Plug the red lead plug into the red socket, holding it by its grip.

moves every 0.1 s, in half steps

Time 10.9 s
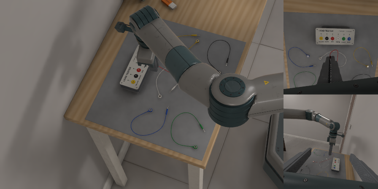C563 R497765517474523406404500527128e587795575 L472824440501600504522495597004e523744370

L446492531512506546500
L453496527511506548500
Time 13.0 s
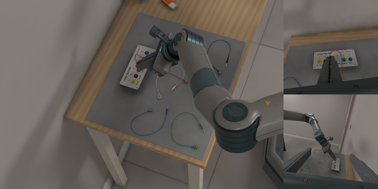C563 R497765517474523406404500527128e587795575 L459833448440577521533500594004e526753357

L503510498
L503510498
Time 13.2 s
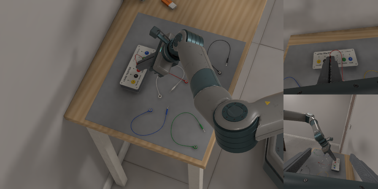C563 R497765517474523406404500527128e587795575 L459834448440577521533500594004e526754357

L502510499
L502510499
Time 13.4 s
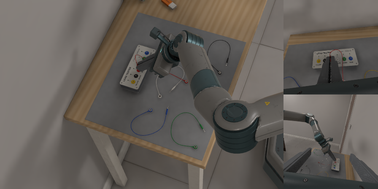C563 R497765517474523406404500527128e587795575 L459835448440577521533500594004e526754357

L502510499
L502508499
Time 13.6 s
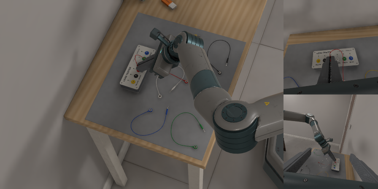C563 R497765517474523406404500527128e587795575 L459836448440577521533500594004e526755357

hold
L502502499
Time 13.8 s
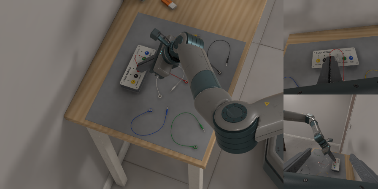C563 R497765517474523406404500527128e587795575 L459836448440577522533500594004e526755357

hold
hold
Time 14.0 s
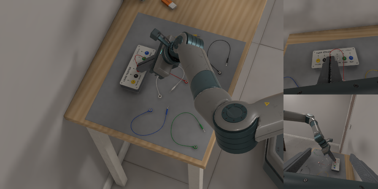C563 R497765517474523406404500527128e587795575 L459836448440577522533500594004e526755358

L502502499
L502504499
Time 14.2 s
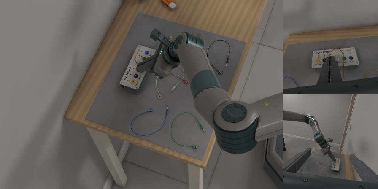C563 R497765517474523406404500527128e587795575 L459836448440577522533500594004e526756358

L502508499
L502510499
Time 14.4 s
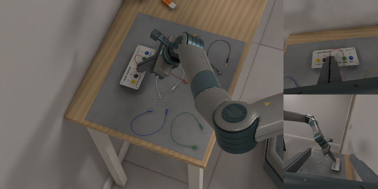C563 R497765517474523406404500527128e587795575 L459837448439577522533500594004e526756358

L502512499
L502514499
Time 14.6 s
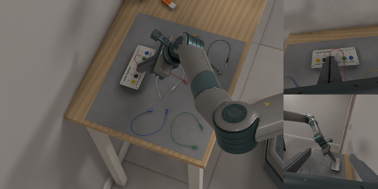C563 R497765517474523406404500527128e587795575 L459837448439576522533500594004e526756358

L502516499
L502518499
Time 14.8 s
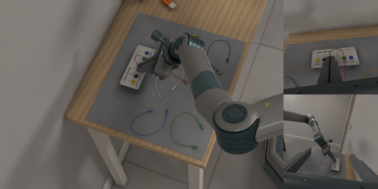C563 R497765517474523406404500527128e587795575 L459837448439576522533500594004e526757358

L502520499
L502524499
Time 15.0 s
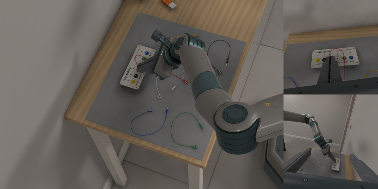C563 R497765517474523406404500527128e586795575 L459838448438576522533500594004e526757358

L500500500499500498500
L500496500
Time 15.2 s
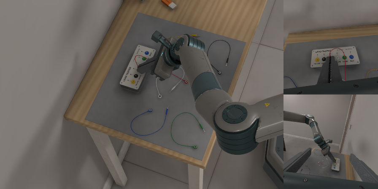C563 R497765517474523406404500527128e586795575 L459839448439576522533500594004e526758358

hold
hold
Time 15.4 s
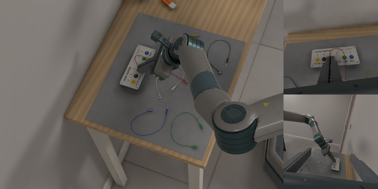C563 R497766517474523406404500527128e586795575 L459839448439577521533500594004e526757358

hold
hold
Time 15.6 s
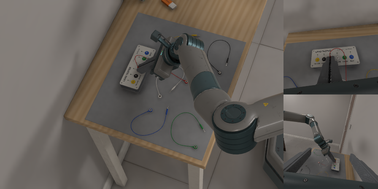C563 R497765517474523406404500527128e587795575 L459839448439577521533500594004e526757358

L502490499500500500500
L502490499
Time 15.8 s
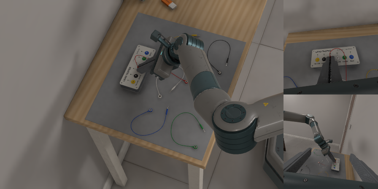C563 R497765517474523406404500527128e587795575 L459838448440577521533500594004e526757358

L502490499
L502490499
